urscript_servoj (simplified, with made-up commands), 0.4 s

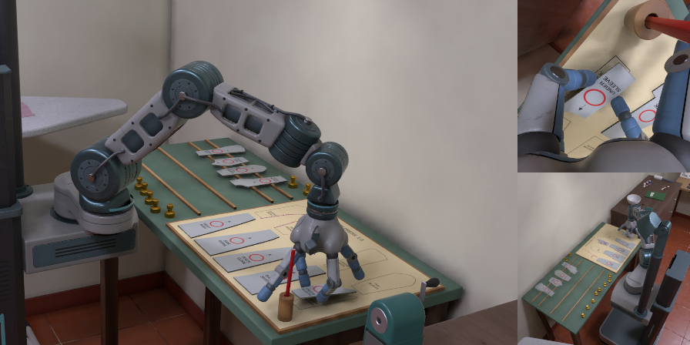R joints 93 -45 36 82 -1 62 -138, 350 -504 29, 0 1 -100, 1 100 1, 36, tips 0 -27 157, 117 0 144, 0 28 157, -111 0 148. Torso joints 501. Base. Camera -473 -1566 770, 50 79 -35, 86 -51 7
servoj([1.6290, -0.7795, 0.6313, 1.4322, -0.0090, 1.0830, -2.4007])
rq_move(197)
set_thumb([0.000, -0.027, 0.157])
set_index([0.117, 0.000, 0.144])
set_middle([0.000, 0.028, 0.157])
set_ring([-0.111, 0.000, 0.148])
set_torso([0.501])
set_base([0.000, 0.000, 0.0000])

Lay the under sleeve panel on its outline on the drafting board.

servoj([1.6305, -0.7815, 0.6486, 1.4415, -0.0011, 1.0489, -2.4059])
rq_move(221)
set_thumb([0.000, -0.024, 0.157])
set_middle([0.000, 0.022, 0.155])
set_base([0.000, 0.000, 0.0004])
